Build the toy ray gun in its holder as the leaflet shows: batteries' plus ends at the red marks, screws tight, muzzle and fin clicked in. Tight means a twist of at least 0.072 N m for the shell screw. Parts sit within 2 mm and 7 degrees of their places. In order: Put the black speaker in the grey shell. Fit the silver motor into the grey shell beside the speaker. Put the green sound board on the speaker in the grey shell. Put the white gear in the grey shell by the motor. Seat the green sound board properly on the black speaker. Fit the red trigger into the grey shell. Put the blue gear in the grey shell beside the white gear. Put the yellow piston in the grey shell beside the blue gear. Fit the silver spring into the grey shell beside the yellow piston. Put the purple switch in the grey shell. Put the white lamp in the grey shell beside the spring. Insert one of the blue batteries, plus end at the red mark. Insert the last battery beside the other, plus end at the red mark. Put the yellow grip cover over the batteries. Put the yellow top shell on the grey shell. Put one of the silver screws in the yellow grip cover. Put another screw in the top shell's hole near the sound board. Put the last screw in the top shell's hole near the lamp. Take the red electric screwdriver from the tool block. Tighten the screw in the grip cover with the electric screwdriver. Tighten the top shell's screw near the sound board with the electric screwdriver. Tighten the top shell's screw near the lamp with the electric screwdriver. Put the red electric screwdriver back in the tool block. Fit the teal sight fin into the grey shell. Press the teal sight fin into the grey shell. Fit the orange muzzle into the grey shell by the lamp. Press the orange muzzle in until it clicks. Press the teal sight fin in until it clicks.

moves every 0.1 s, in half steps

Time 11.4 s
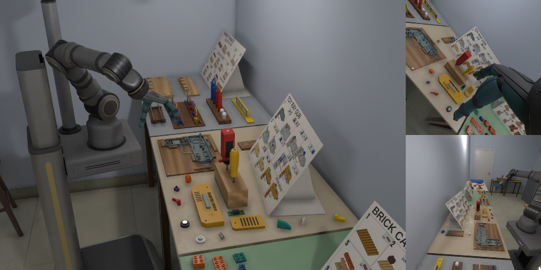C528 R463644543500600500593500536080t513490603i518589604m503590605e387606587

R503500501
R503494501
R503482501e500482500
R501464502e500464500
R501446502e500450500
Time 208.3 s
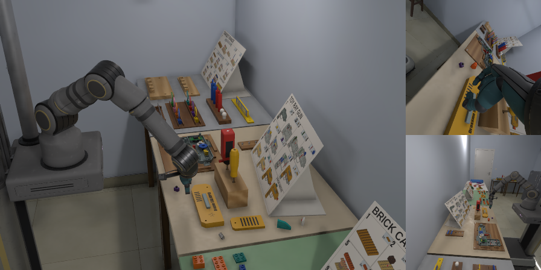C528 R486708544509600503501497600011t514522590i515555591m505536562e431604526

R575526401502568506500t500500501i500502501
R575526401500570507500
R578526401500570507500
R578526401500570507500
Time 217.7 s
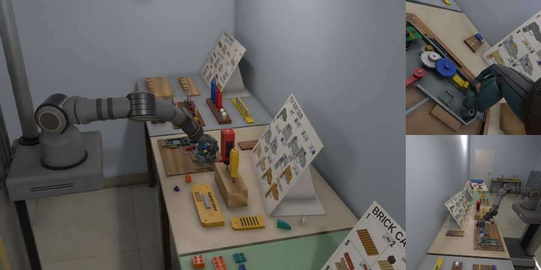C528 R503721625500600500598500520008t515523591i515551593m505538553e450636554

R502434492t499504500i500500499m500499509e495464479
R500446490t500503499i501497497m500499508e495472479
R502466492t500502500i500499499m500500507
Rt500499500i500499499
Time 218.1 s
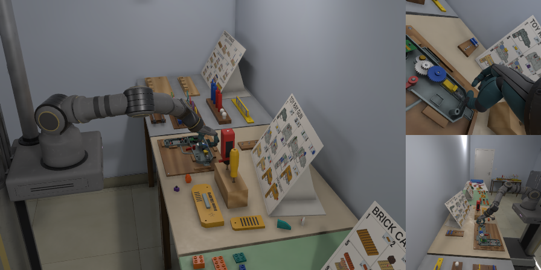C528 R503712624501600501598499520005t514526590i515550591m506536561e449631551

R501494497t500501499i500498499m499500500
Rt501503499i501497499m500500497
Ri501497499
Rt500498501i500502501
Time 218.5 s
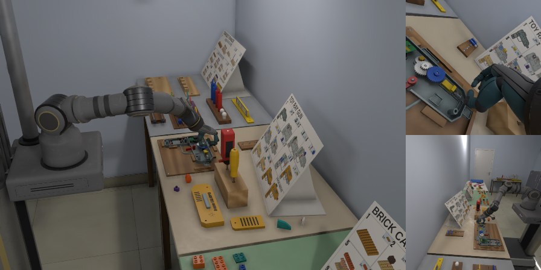C528 R504712623501600500598499520002t515527589i516548591m505537559e449630551

Rt500494505i498507506
Rt500487511i497519513m500500501
Rt500476514i497530513m500500502
Rt500472510i499530507m500500503
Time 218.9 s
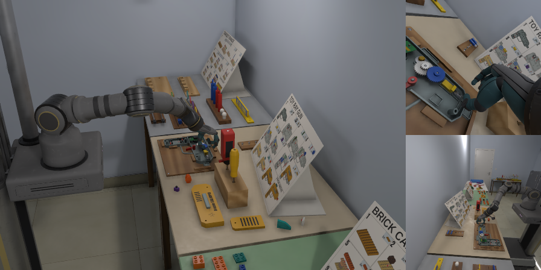C528 R504712623500600500598499520024t515515600i513566604m505537560e449630551

Rt499477504i500523500m500500503
Rt498485499
hold
hold
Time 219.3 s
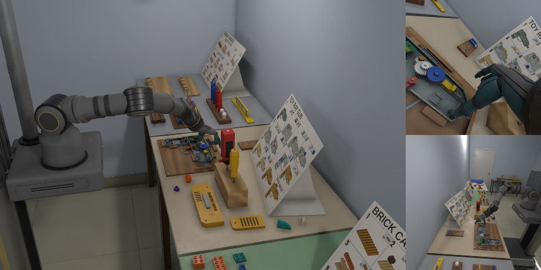C528 R504712623500600500598499520058t514492604i513588604m505537562e449630551

hold
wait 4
R488492479500508500500t500508501i500491502
R475486456500518500500t500513501i500486502
R459476429500530500500t500515501i500484501
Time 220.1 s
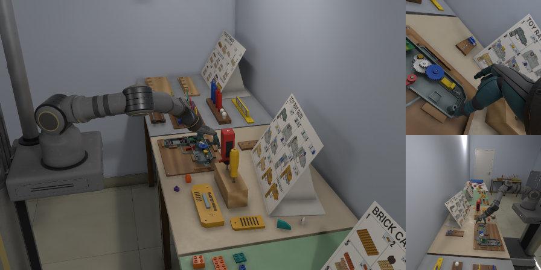C528 R502711621500600501599499516050t513496604i513581605m505537562e449629549

R450472411498538501500t500512500i500488500
R442470399498542501500t500512500i500489500e476454436
R441474395498544501500t500513500i500488500
R439484392498544501500t500503500i500498500
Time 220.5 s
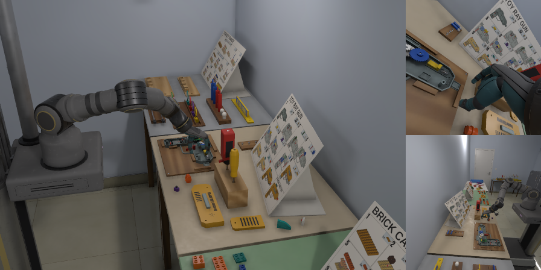C528 R493706605501600501600499494027t513512605i513566605m505537562e445621539

R439498392498546501500t500506499i501495499m500500498
R438514394498546501500t500501500i500496500m499500500e476482451
R440526396498546501500t500503500e480496453
R441536398498544501500t500503500m500500501
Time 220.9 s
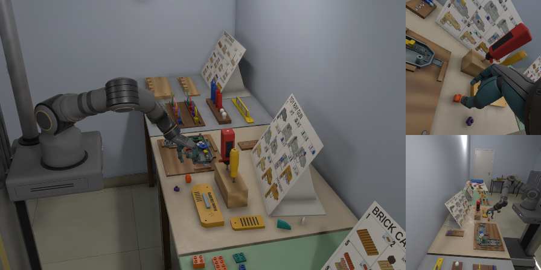C528 R483708588501600500595499469021t513515604i513561605m505537562e441617530

R443538401498542501500t500502500i500498500
R449536414501538502500t500507499i501494499m500500498
R460528430500530500500t499500500i500499500m500500501
R475518456500518500500t500504499i500496499m500500499
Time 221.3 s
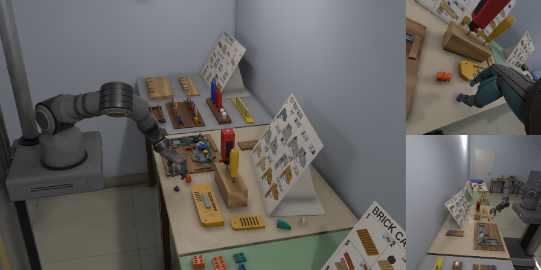C528 R474713573501600501586500448014t513520604i513557605m505536561e438618524

R488508479498510501500t499499500i499502500m500500501
hold
Rt500499501
R500500500
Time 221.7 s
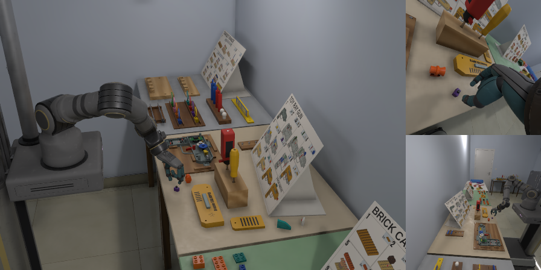C528 R472715571500600500583500445016t513519604i513559605m505536562e438618523

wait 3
R500500500
hold
hold
R504524507e513524505
R506544513500498500500e522540512
R506552513e524546515
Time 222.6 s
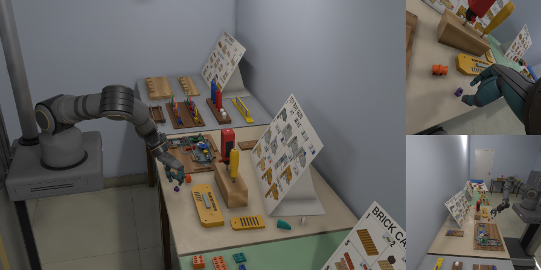C528 R473718571500600500583500445016t513519605i513559605m505536562e440621524

R503546508t500504500i500498501
R502530503t500506500i500496501
Rt500506500i500495500
Rt500505500i500493500
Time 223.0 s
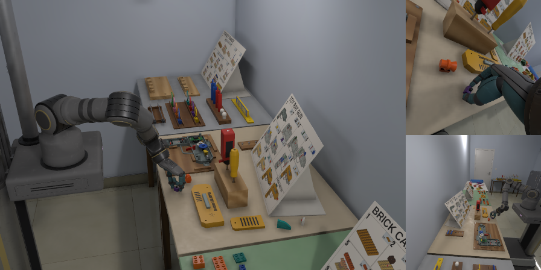C528 R473724573500600500584500445010t513524605i513556606m505536562e442626526

Rt500505500i501493500
Rt500505500i501495500
Rt500504498i501496498
Rt501508497i501492497m500500498
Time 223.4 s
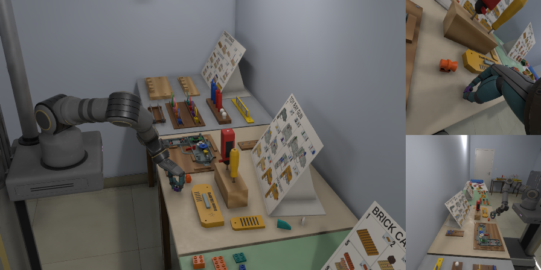C528 R473724573500600500584500446006t513526605i513553606m505537562e442626526

Rt501509497i501491497m500500497
Re502470525
Rm500500497e504442555
Rm500500497e502424578
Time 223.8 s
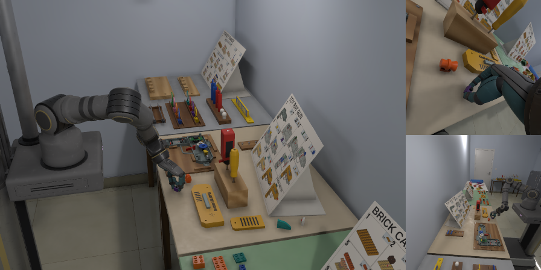C528 R473724573500600500584500446005t513526604i513552606m505537559e443622529

Re497424589
Re491430593
Rm500500497e486438597
R502498499e482448594
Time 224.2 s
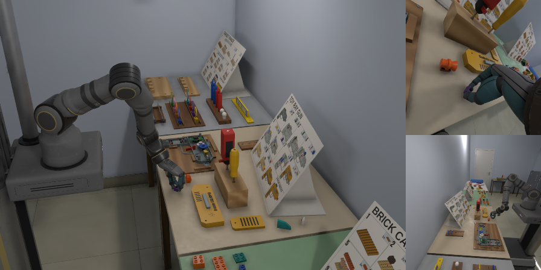C528 R473724573500600500584500446005t513526604i513552606m505537556e442610545

Re478456592
R502482499m500500498e469454576
R502460499e460448548
R502442503500498500500
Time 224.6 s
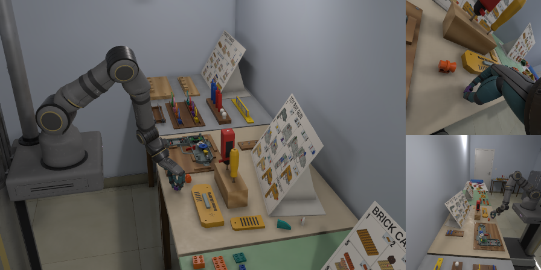C528 R473722573500600500584500446006t513526604i513552606m505537554e437602558

R503434508498492501500
R507448522497476502500
R512470535495456503500
R516488549493442504500
